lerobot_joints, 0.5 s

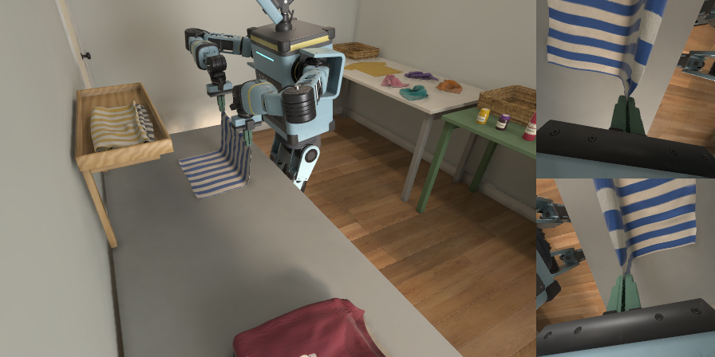R joints 107 35 -101 133 93 -81 6, 277 -114 1037, -4 0 -100, 100 1 -4, 2. L joints 101 53 -103 138 85 -82 -5, 277 202 1003, -4 0 -100, -100 0 4, 2. Torso joints 514. Base. Camera 715 1285 1611, -36 -75 -56, -90 44 0
{"right_j1.pos": 106.6, "right_j2.pos": 35.2, "right_j3.pos": -100.8, "right_j4.pos": 133.1, "right_j5.pos": 93.2, "right_j6.pos": -80.6, "right_j7.pos": 6.3, "right_grip.pos": 2, "left_j1.pos": 101.4, "left_j2.pos": 53.3, "left_j3.pos": -103.5, "left_j4.pos": 138.0, "left_j5.pos": 85.5, "left_j6.pos": -81.6, "left_j7.pos": -5.2, "left_grip.pos": 2, "t1.pos": 514.4, "forward.pos": 0.0, "left.pos": 0.0, "turn_left.pos": 0.0}

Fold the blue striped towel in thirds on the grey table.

{"right_j1.pos": 104.9, "right_j2.pos": 35.1, "right_j3.pos": -101.9, "right_j4.pos": 134.8, "right_j5.pos": 91.6, "right_j6.pos": -79.6, "right_j7.pos": 8.1, "right_grip.pos": 0, "left_j1.pos": 99.4, "left_j2.pos": 53.5, "left_j3.pos": -104.7, "left_j4.pos": 139.4, "left_j5.pos": 83.4, "left_j6.pos": -80.7, "left_j7.pos": -3.8, "left_grip.pos": 1, "t1.pos": 514.4, "forward.pos": 0.0, "left.pos": 0.0, "turn_left.pos": 0.0}
